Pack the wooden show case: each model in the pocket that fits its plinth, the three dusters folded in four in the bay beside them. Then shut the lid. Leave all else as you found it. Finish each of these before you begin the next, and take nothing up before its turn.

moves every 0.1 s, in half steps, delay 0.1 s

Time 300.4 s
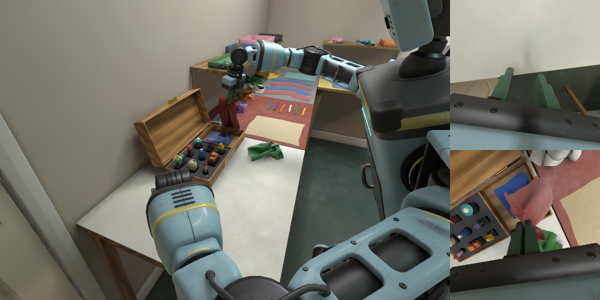C533 R506594498490599511561497579003e589544493 L476633337500600500573500431040e511566270

R480524476501490498500
R478526475501490498500
R480524476501490498500
R480524476501488498500e474504484
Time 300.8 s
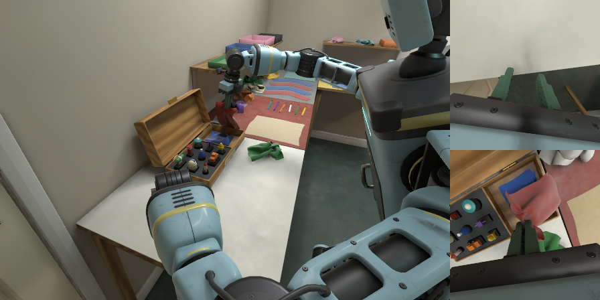C533 R502599493490599512555496583003e585546490 L476634337500600499573500431040e511566270

R480528476500488497500e475502483
R480528476498488499500e479510485
R484530477497488500500
R485532480494490501500
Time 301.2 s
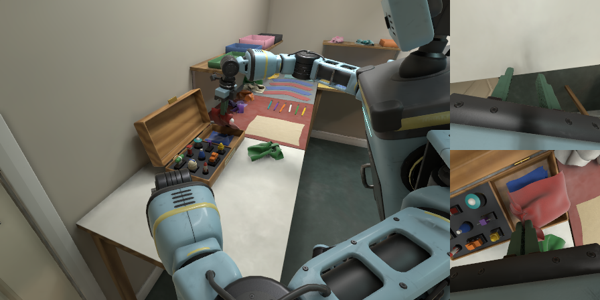C533 R498605488491599510547495588003e580548487 L476634337500600500573500431040e511566270

R487534481494490501500
R488530482496490499500
R489524485497490500500
R491518489497492500500
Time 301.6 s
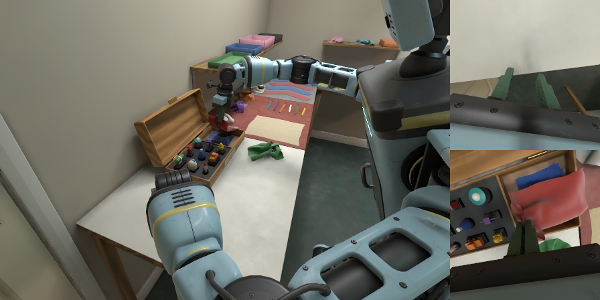C533 R495612484491599506541499591003e578552485 L476634337500600499573500431040e511566270

R496514492
R498508496
hold
hold
